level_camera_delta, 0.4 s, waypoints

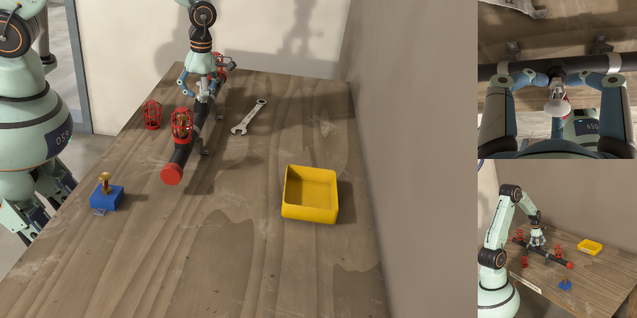R -79 552 1150, 0 100 0, -69 0 -73, 31, tips 0 -24 133, 20 12 133, -21 12 133. Base. Camera 1471, 4 55 83, 100 -7 0

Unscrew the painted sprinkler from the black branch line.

R500500500500497500490t500505500i496498500m505498500 B500500500
